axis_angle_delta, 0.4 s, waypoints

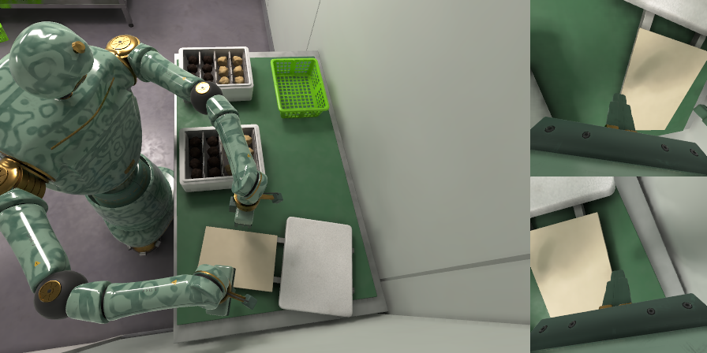R 691 -246 70, 21 7 -98, 28 -96 -1, 0. L 641 -52 74, 4 -21 -98, 28 -94 21, 0. Base. Camera 720 -266 921, -8 41 -91, 92 38 9

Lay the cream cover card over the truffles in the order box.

right position: 0.4 0.0 -0.3; rotation: 0.04 -0.82 0.57 0.5
left position: 0.0 -0.1 -0.5; rotation: -0.29 -0.94 -0.16 0.5; gripper: 0.0
base: 0.0 0.0 0.0
